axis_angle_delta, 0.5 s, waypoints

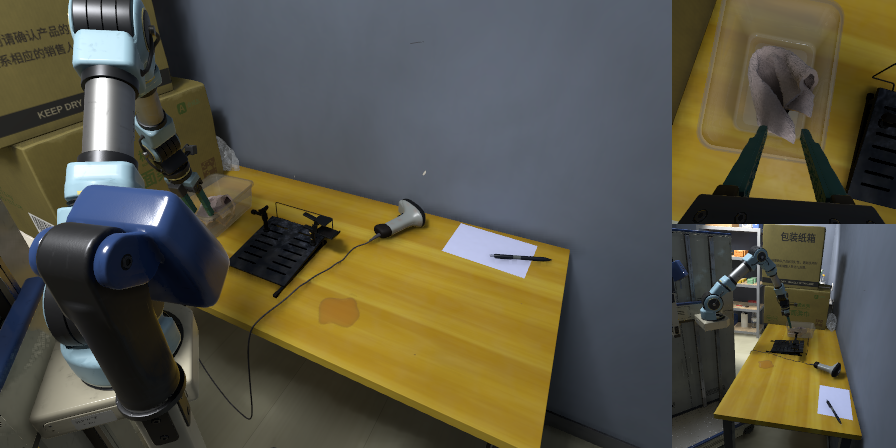R 735 -208 81, 24 -18 -95, -57 -82 1, 46. Camera -304 -325 695, 79 -21 -57, -27 -96 -3

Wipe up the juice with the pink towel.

position: 1.0 -0.7 -3.4; rotation: -0.23 -0.97 0.12 0.2
